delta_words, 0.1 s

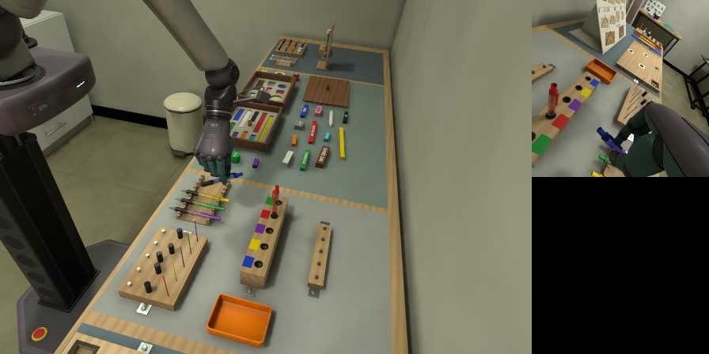R -69 527 622, 13 99 -3, -25 0 -97, 1, tips 15 35 124, 16 56 125, 6 45 63, -10 42 56, -22 42 51. Base. Camera 649, 3 64 77, 100 -5 0

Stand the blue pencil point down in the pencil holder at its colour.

R right 14 up 19 near 32 tipnear 3 tipright 11 close 1t501510497i502489496m500500500r500499500l500500500 B500500500
